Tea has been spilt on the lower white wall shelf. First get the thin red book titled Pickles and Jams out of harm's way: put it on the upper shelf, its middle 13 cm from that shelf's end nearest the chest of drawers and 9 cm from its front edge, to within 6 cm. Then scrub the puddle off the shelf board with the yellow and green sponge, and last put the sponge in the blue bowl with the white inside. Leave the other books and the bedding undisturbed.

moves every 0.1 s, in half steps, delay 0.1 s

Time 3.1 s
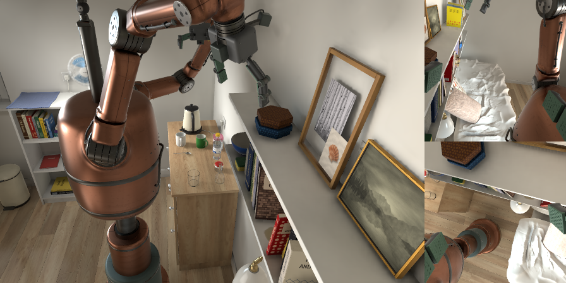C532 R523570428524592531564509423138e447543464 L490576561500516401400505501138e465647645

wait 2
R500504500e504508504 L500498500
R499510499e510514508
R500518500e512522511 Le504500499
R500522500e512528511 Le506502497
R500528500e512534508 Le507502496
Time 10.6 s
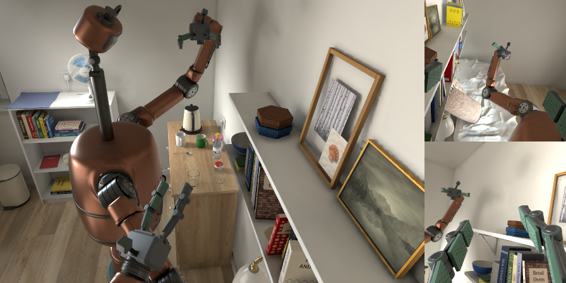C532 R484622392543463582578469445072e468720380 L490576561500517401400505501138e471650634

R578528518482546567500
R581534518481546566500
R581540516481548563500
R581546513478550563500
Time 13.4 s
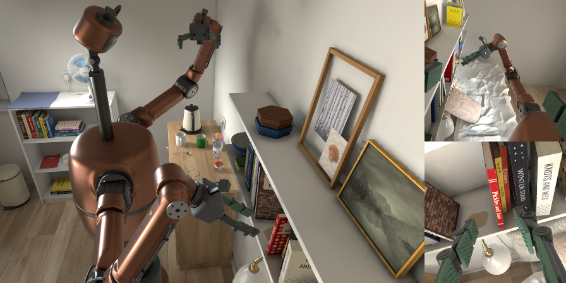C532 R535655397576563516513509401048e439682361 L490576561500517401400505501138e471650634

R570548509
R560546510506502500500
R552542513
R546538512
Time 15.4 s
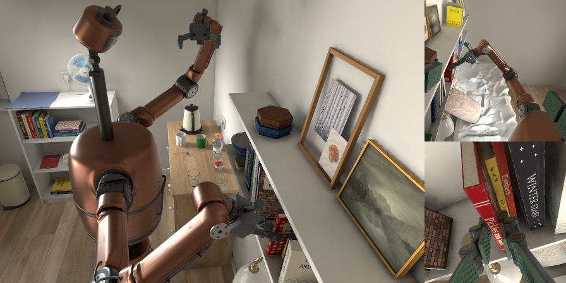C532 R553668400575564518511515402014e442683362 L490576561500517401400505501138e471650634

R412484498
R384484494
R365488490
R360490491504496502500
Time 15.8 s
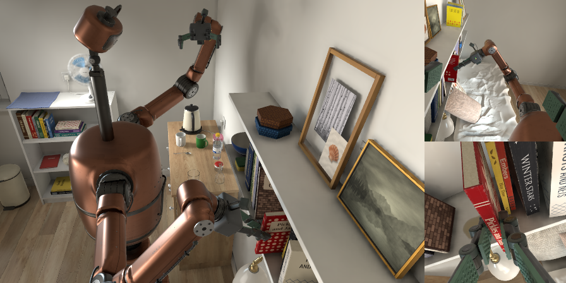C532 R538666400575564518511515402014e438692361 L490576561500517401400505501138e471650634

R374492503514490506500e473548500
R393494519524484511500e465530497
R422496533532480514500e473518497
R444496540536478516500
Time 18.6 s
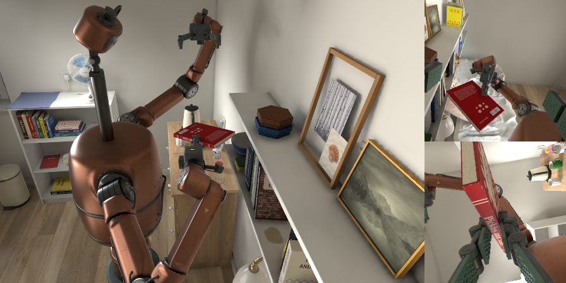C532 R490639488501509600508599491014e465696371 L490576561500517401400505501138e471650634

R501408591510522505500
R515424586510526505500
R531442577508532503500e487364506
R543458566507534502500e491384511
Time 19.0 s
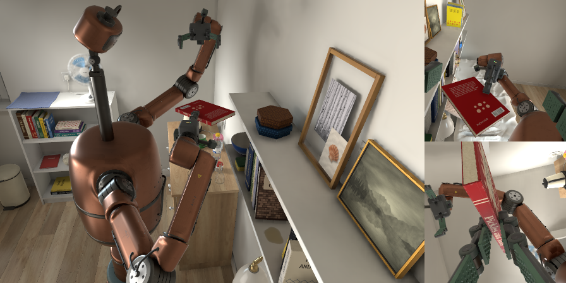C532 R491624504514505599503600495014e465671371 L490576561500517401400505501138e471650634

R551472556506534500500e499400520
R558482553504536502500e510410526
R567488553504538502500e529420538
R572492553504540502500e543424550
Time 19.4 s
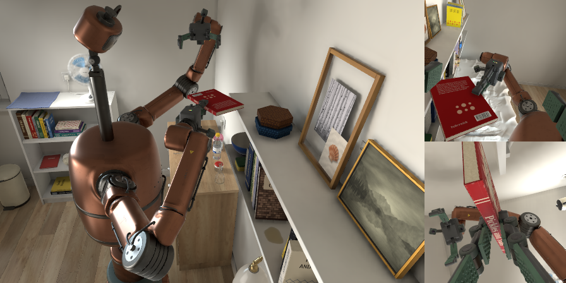C532 R500620515533502594500600498014e467655376 L490576561500517401400505501138e471650634

R584500551503544500500e558434561
R591504547503546497500e566444570
R591510539503544497500e568458573
R579510528503538497500
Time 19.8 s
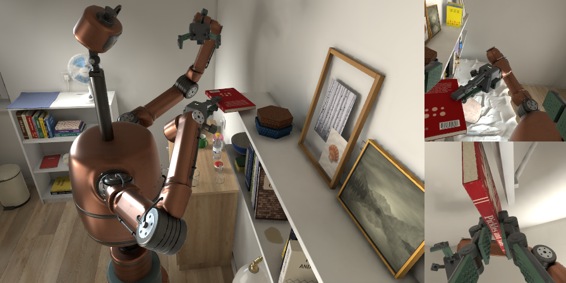C532 R514621524555502583499600499014e478645387 L490576561500517401400505501138e471650634

R552506515
hold
hold
R500496494500502497500
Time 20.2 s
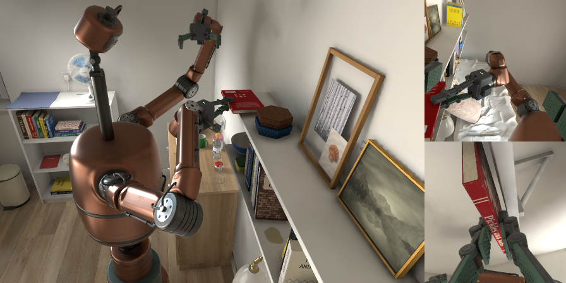C532 R522623527565501576499600500014e483644393 L490577561500516401400505501138e471650634

hold
hold
R500506500
R499512499
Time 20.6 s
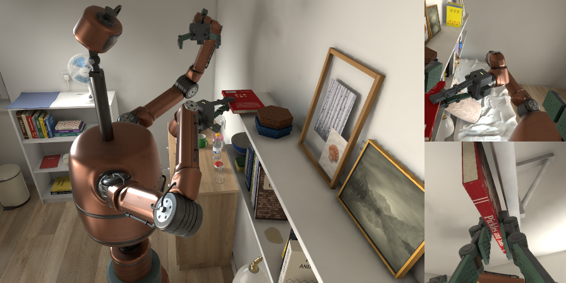C532 R522623526566501575499600500014e483644393 L490576561500517401400505501138e471650634

R499518499
R499520499501500499520
hold
hold
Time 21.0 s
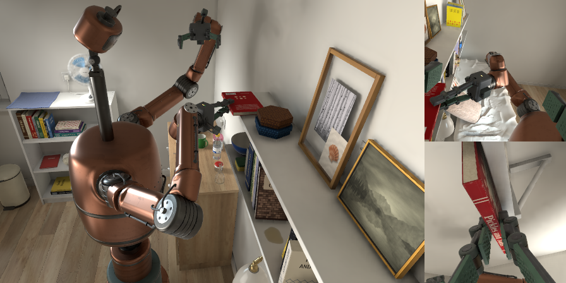C532 R522626526566500575500600500018e484645392 L490576561500517401400505501138e471650634

hold
hold
hold
hold
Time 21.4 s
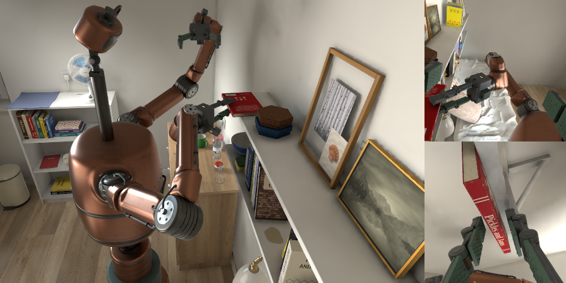C532 R522626526566500575500600500034e484645392 L490576561500517401400505501138e471650634

hold
hold
R478500496497500503500
R455496492494500505500
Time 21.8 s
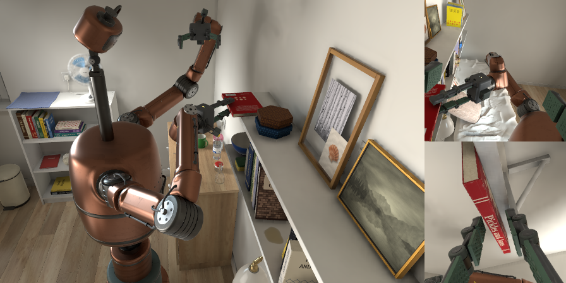C532 R522626526566500575500600500034e483645392 L490576561500517401400505501138e471650634

R441484494488500511500e483462505
R443470500484502515500e489450518
R470458511479500519500
R499456520478500517500
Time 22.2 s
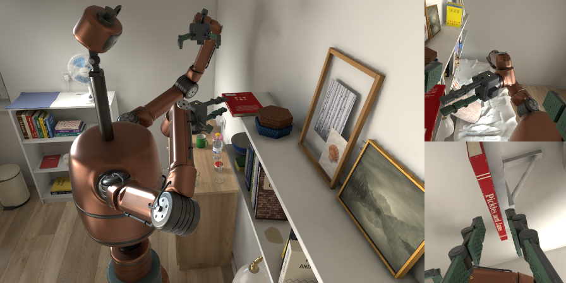C532 R513623525566509574494600493034e482638394 L490576561500517401400505501138e471650634

R533468519484500515500
R552482515
R562496509
R563498508
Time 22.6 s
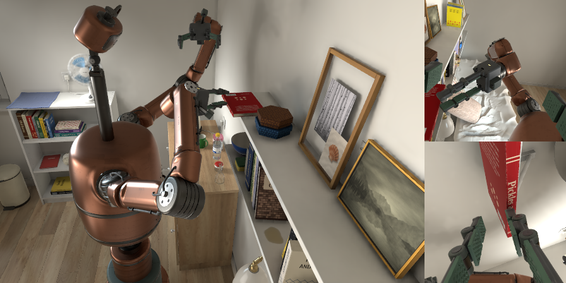C532 R518618529565522573485598484034e486636400 L490577562500516401400505501138e471650634

R562500506
R558500510
R541500506
hold
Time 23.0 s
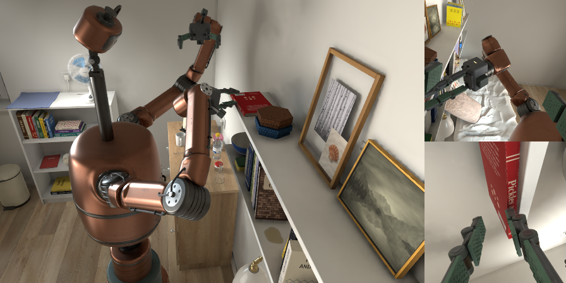C532 R529618530565521573485598484034e489639402 L490576561500517401400505501138e471650634

hold
hold
hold
hold
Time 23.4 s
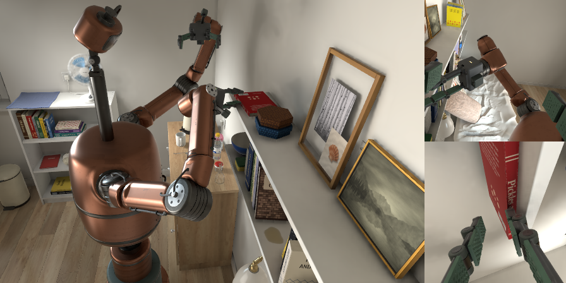C532 R530618530565521573486598485034e490639402 L490576561500517401400505501138e471650634

hold
R472496493496498498500e486488491
R444494486490496495500e475480485
R426498475481494488500
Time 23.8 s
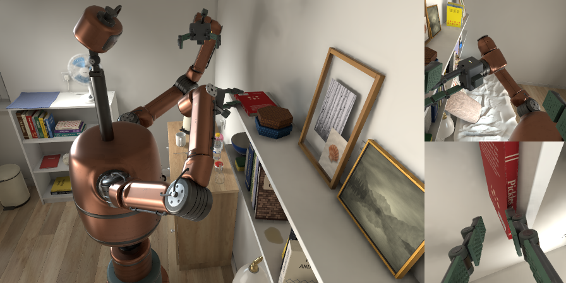C532 R529618530565522573486598484034e488638401 L490576561500517401400505501138e471650634

R426508472471494483500
R441516470464492478500
R455522474461492478500
R467532476459492481500
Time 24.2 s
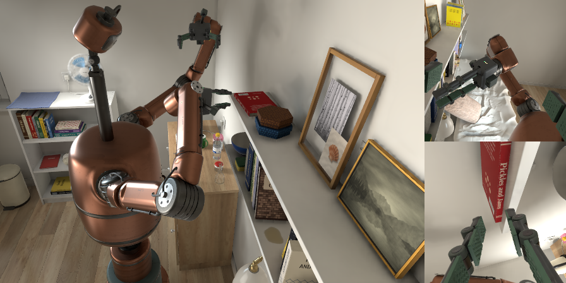C532 R517619525564527572497594467034e483635398 L490576561500517401400505501138e471650634

R474540477457494482500
R483552478454496485500
R488560481454498488500
R495566483454500491500
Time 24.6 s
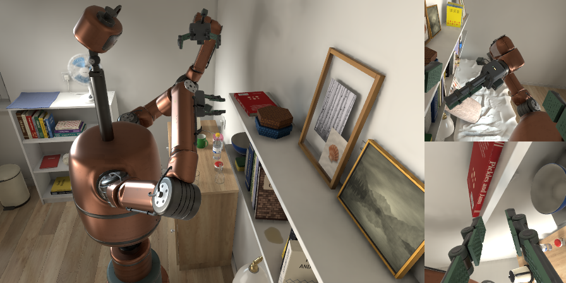C532 R512627521565538566508583444034e482633398 L490576561500517401400505501138e471650634

R499568484454502493500
R499570484454502493500
R499570484454500493500
R498570483454500493500e508478530
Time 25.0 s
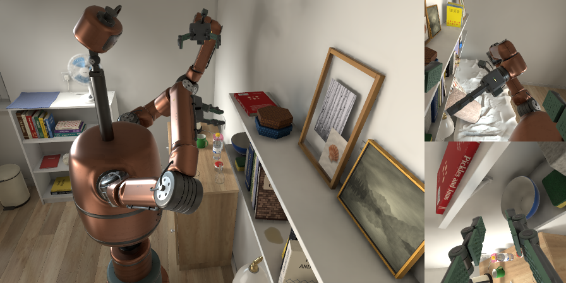C532 R512639518568551553512564424034e484630403 L490576561500517401400505501138e471650634

R501568483454500493504
R504570483454502493500
R506574486454500493514
R513580491454500493500
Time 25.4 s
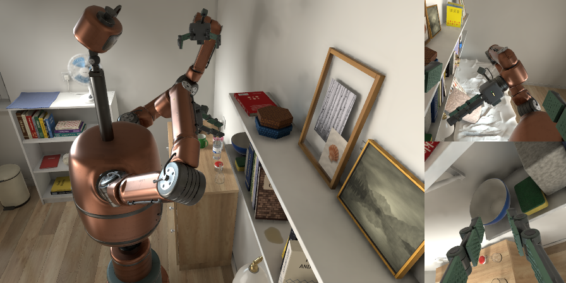C532 R512651515570561538514540409039e486627409 L490576561500517401400505501138e471650634

R522582494455500495524
R531582499458500498500
R535576503463500501525
R538570506469500501500
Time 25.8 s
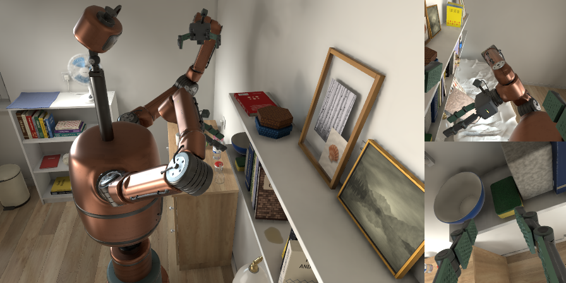C532 R516665515572567521515515402068e492627418 L490576561500517401400505501138e471650634

R535562506474500502500e525506542
R524542503482500500500
hold
hold
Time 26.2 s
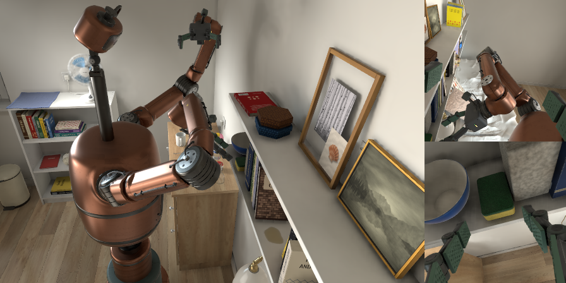C532 R522675516571570511515500401080e495627424 L490576561500517401400505501138e471650634

hold
hold
R518520502501500499500
R537540505
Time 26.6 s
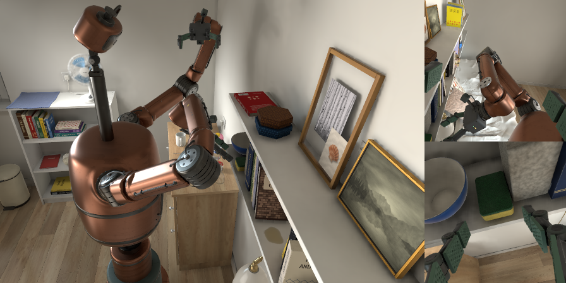C532 R522675515571570511515500401080e495628424 L490576561500517401400505501138e471650634

R552558504500500497500
R555558504
R551554505
R541544506
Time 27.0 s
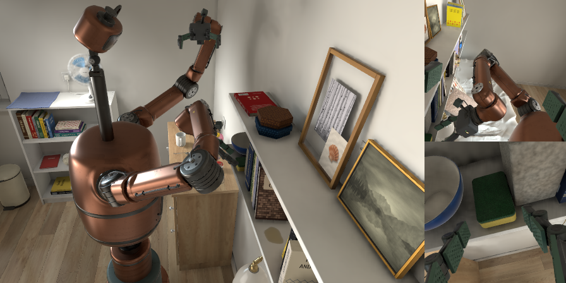C532 R531684516572569510515500401080e499634424 L490576561500517401400505501138e471650634

R525530504
hold
hold
hold
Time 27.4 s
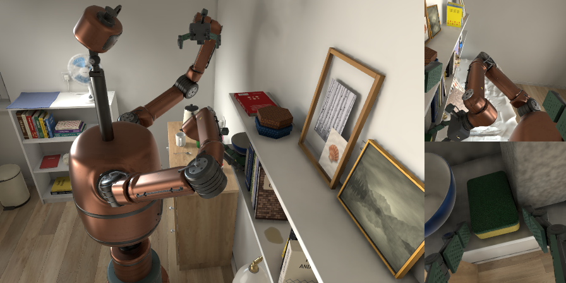C532 R535689517572569510515500401080e501637425 L490576561500517401400505501138e471650634

hold
hold
R500498500501500499460
R500498500501500499460
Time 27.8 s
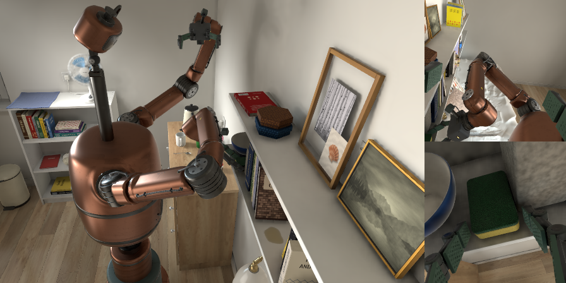C532 R535689517572569511515500401080e501636424 L490576561500517401400505501138e471650634

R499498499500500500460
R499500499500500500460
R499500499500500500465
hold
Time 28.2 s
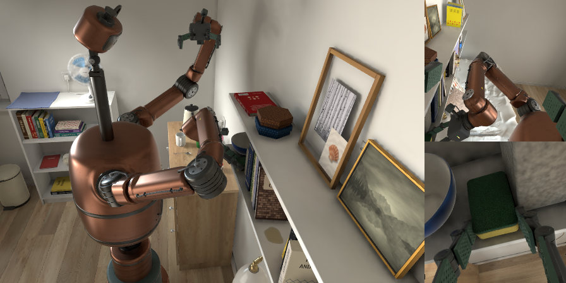C532 R535689517572568511515500401054e501636424 L490576561500517401400505501138e471650634

hold
hold
hold
hold
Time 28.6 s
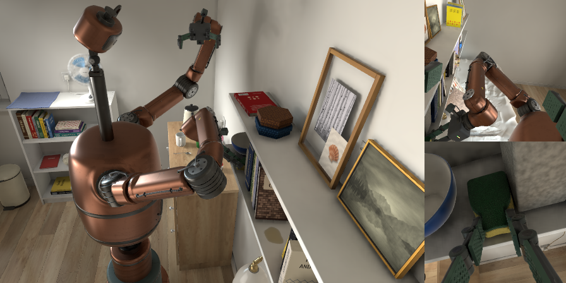C532 R535689517573568511515500401032e501636424 L490576561500517401400505501138e471650634

R492494500
R473478497499500501496
R444466494
R412466486500500500500e477460502
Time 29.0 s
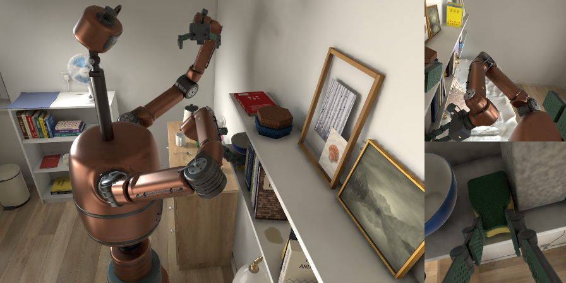C532 R533687517572568511515500401031e500634424 L490577561500517401400505501138e471650634

R390472473e472456496
R382474461e468456491
R398474441e462466467
R425476417500500500500
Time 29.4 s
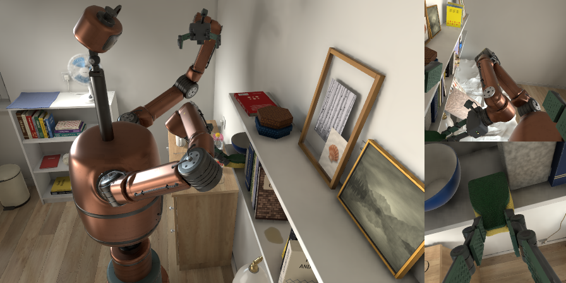C532 R514682512573568512515500401030e494627423 L490576561500516401400505501138e471650634

R460476390499502499500
R488478376
R510478370500502497500
R519478372
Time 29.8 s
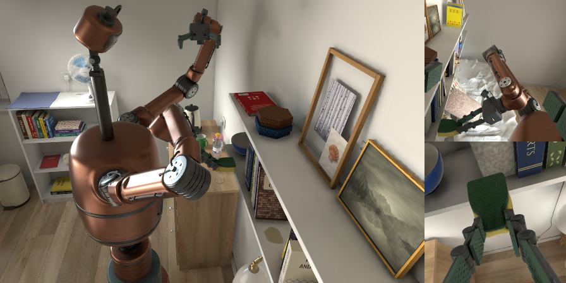C532 R507677495574567511515500401030e482630401 L490576561500516401400505501138e471650634

R522478372500500497500e361558348
R521478374500500497500e341558366
R521478374499500496500
R521478374
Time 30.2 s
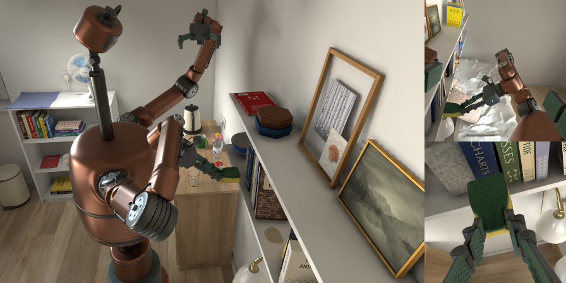C532 R511674473574566512515500401030e456641376 L490576561500516401400505501138e471650634

R521478374499502496500
R522478375
R519480386500502497500
R516482402500500497500e376536482
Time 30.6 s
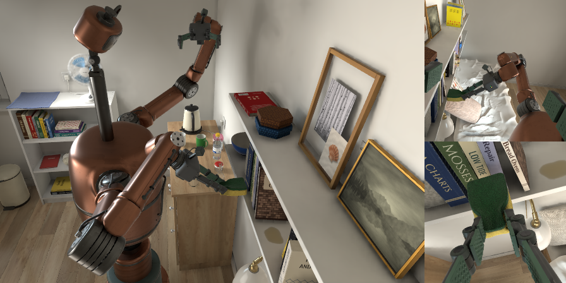C532 R515670451576564511515500401030e427649366 L490576561500517401400505501138e471650634

R511488428500500497500e417528491
hold
hold
hold
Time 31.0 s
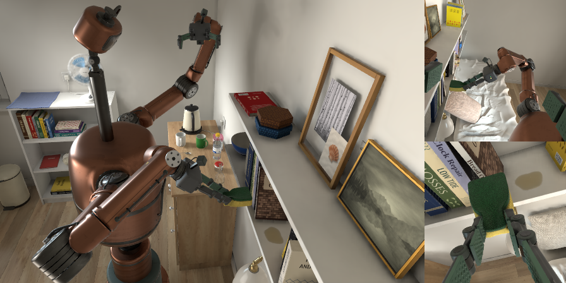C532 R516668439577563512515500401030e416652365 L490576561500517401400505501138e471650634

hold
hold
R505506476
R514512453500500503500
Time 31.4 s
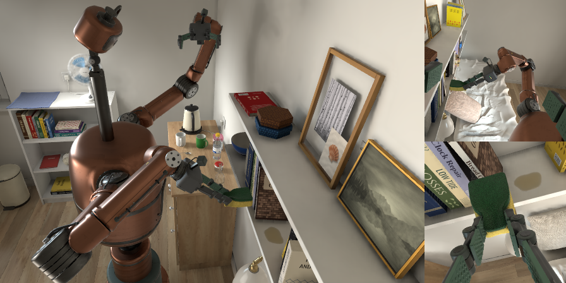C532 R516668440577563511515500401030e416652365 L490576561500517401400505501138e471650634

R524522422500500506500
R529526407500500508500
R539534400500500508500
R550540406500500508500e489510499
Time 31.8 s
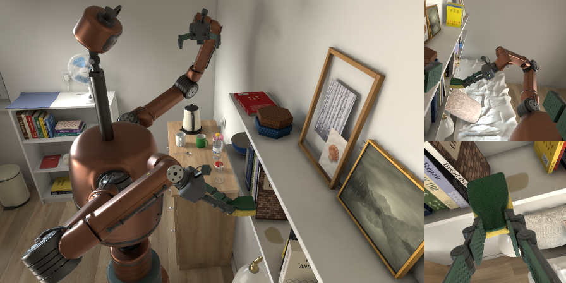C532 R521672427574566511515500401030e407654366 L490576561500517401400505501138e471650634

R569548430498500510500
R586552458497500511500
R594554488497502511500
R590554505498502510500
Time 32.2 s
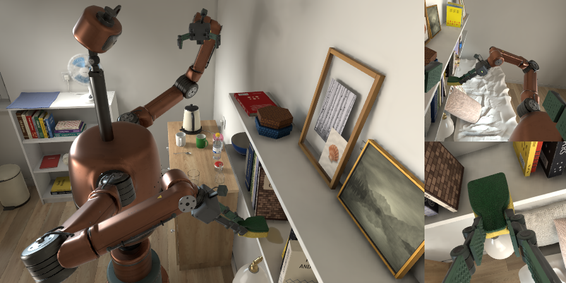C532 R532680415570571511516500401030e415653365 L490576561500517401400505501138e471650634

R570550512
R550544511
R546530509
R556516511
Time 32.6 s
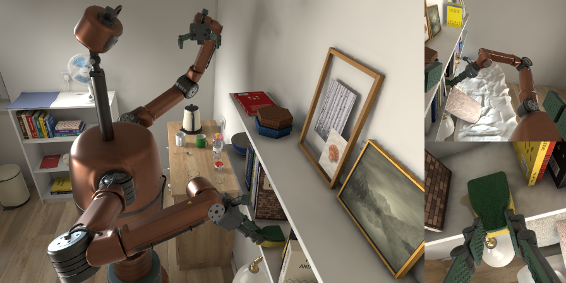C532 R544688416568573511515500401031e426651365 L490576561500517401400505501138e471650634

R583510514499500501500
R598508516
R579508515
R535506509
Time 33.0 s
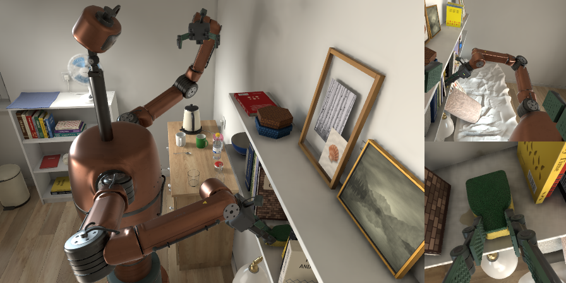C532 R557689418567573510515500401031e440650367 L490576561500517401400505500138e471650634

R474504502
R429504496
R412504498
R419504506
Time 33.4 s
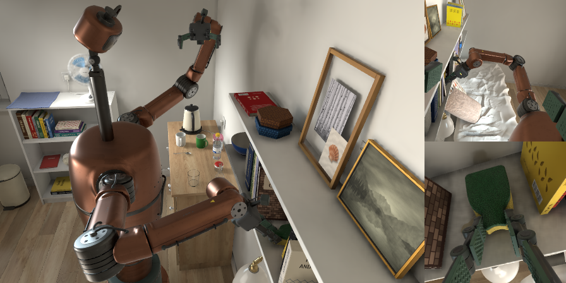C532 R554689418568573510515500401031e433651366 L490576561500517401400505501138e471650634

R464502517
R514504525
R565504533
R587504537
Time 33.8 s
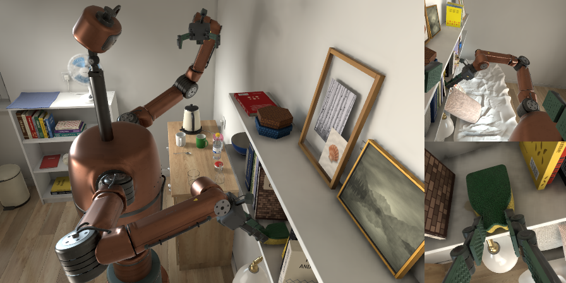C532 R549689420568573510515500401031e434650366 L489576561500517401400505501138e471650634

R572504535
R533504527
R472504514
R428502503
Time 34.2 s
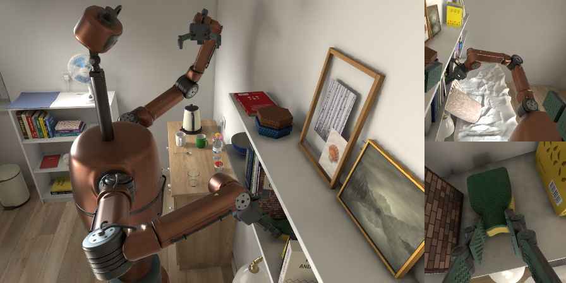C532 R559689425567573510515500401031e443650368 L490576561500517401400505501138e471650634

R409504498
R420502494
R467504500
R519504507
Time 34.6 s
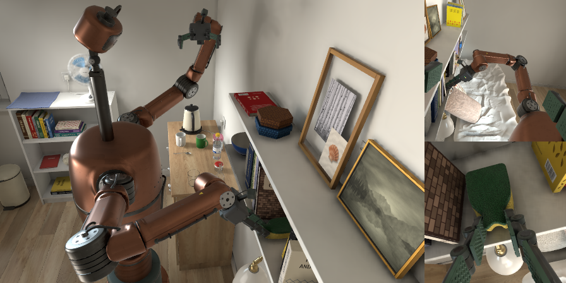C532 R546689424568572510515500401031e431650366 L490576561500516401400505501138e471650634

R569504513
R590504516
R573504512
R537504505
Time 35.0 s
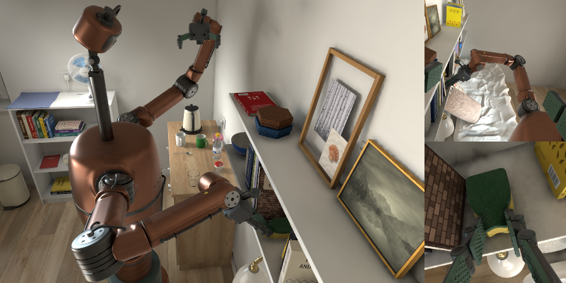C532 R556689426567573510515500401031e444650368 L490576561500517401400505501138e471650634

R476504492
R433504482
R413504479
R415500480e419506487
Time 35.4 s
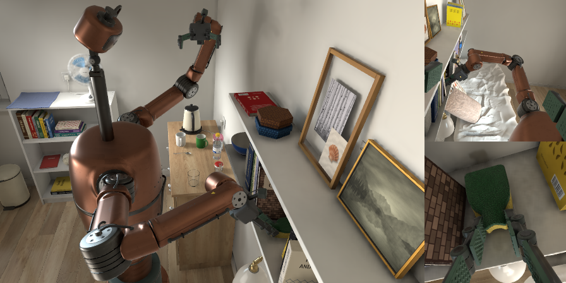C532 R553689424568573510515500401031e436650367 L490576561500516401400505501138e471650634

R430480485
R442460490501500501500
R431444489500500497500
R413438490502500493500
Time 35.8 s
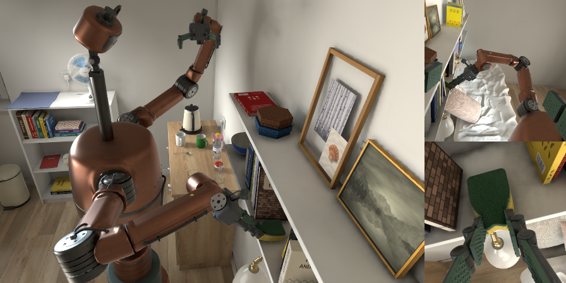C532 R541686422568573510515500401030e425652365 L490576561500517401400505501138e471650634

R394436502502500490500
R391438520502500487500
R411444556502500487500
R438454586502498487500e500504500
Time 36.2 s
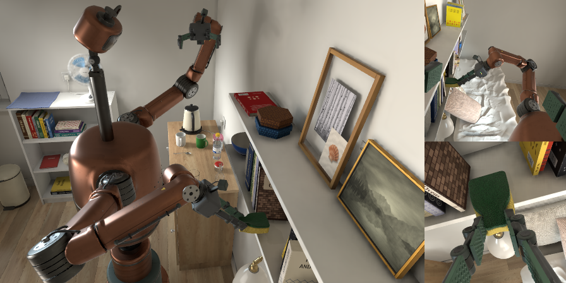C532 R524675422573568511514500401030e409655366 L489576561500517401400505501138e471650634

R462464599502498490500
R477474588502498493500
R486484556502500496500
hold
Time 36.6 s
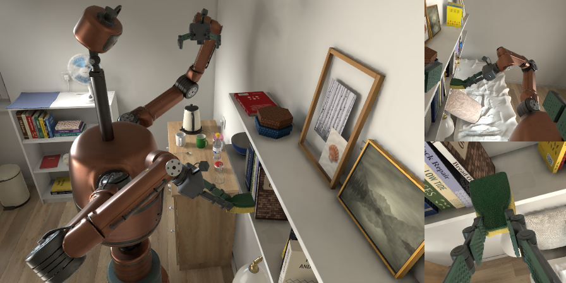C532 R517669438576563511515500401030e416653365 L490577561500516401400505501138e471650634

hold
hold
hold
hold
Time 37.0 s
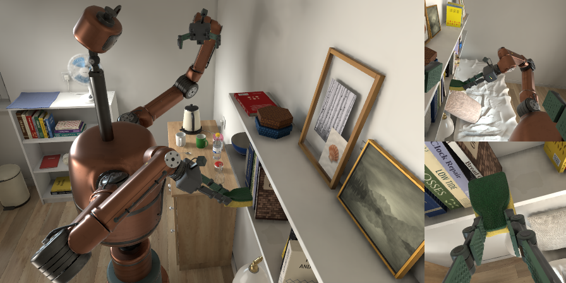C532 R516668439577563512515500401030e416653365 L490576561500517401400505501138e471650634

R499500501
hold
hold
hold
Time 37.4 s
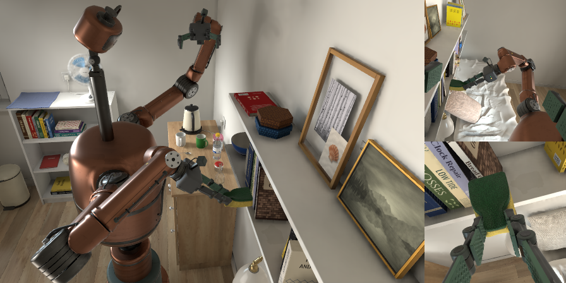C532 R516668439577563512515500401030e416653365 L490576561500517401400505501138e471650634

hold
hold
hold
hold
